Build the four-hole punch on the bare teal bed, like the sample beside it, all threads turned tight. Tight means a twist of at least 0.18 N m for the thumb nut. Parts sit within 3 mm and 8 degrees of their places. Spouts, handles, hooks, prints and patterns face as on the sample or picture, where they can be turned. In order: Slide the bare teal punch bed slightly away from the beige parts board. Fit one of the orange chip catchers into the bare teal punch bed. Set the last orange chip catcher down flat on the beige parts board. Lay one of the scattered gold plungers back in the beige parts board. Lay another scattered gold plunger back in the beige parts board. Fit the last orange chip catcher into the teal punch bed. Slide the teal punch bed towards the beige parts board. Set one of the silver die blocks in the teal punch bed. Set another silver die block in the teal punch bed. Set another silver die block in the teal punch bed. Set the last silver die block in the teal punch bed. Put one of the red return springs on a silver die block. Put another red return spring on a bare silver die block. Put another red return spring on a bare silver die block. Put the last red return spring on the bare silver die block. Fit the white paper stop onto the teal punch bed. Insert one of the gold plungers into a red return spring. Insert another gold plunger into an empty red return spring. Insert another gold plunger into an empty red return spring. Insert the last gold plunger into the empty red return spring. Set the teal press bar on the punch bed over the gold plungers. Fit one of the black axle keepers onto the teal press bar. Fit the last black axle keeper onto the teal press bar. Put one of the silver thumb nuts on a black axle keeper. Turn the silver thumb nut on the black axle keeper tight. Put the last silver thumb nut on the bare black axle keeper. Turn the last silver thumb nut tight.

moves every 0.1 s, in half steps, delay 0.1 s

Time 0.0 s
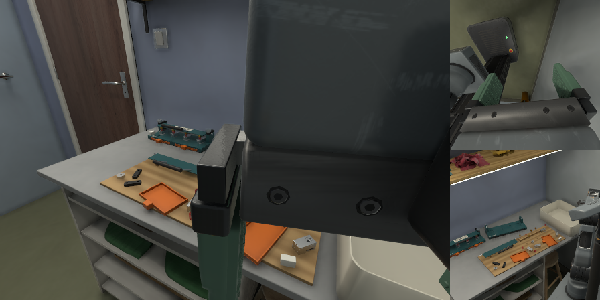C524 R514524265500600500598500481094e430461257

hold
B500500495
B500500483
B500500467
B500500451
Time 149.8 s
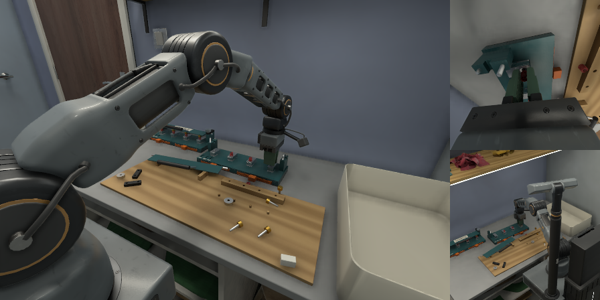C524 R541582407500600499448500415011e488501348

R497500500
R496504502
R498504503
R500506500
R500506500
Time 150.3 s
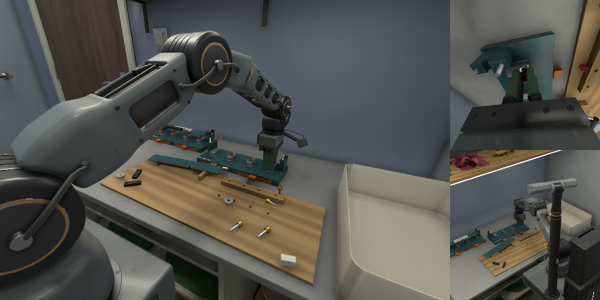C524 R541582407500600500448500415011e488502348

R500508500
R500508500
R500508500
hold
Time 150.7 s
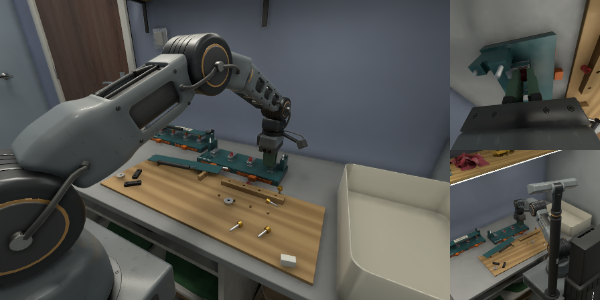C524 R541583407500600500448500415011e488502349

hold
R500498500
R500490500
R500488500
hold
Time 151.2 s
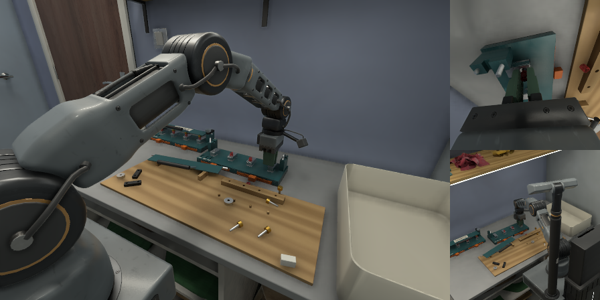C524 R541582407500600500448500415011e488502348

hold
hold
R502502501
hold
R502504501
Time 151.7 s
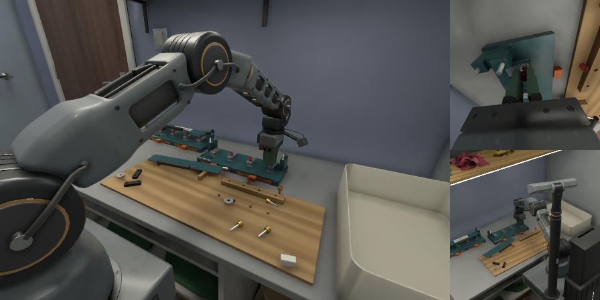C524 R541582407500600500448500415011e488502348

R502504501
R500506500
R500508500
R500508500
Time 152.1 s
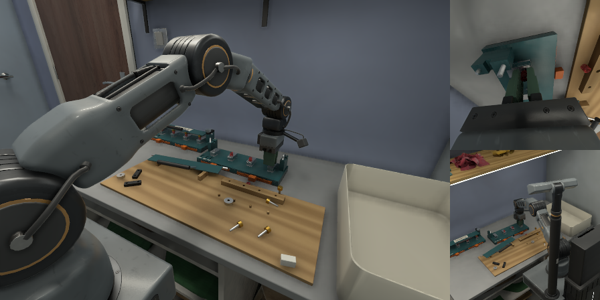C524 R541583407500600500448500415011e488502349

R500508500
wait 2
R501508498
hold
R502508497
R502508497
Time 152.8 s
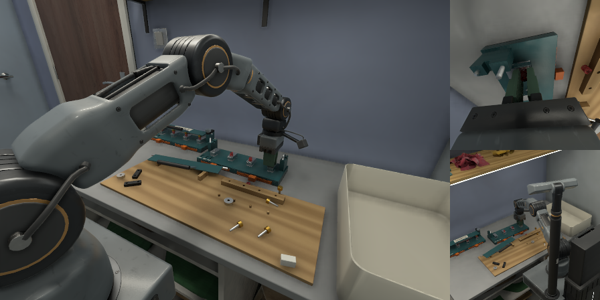C524 R541583407500600500448500415011e488502349

hold
hold
hold
R500502500500500500507
hold
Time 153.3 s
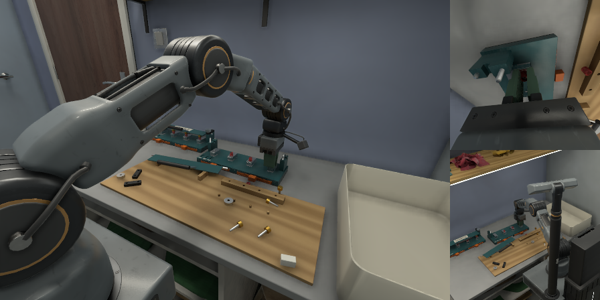C524 R542584407500600500448500415011e489503349

hold
hold
hold
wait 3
R500478500
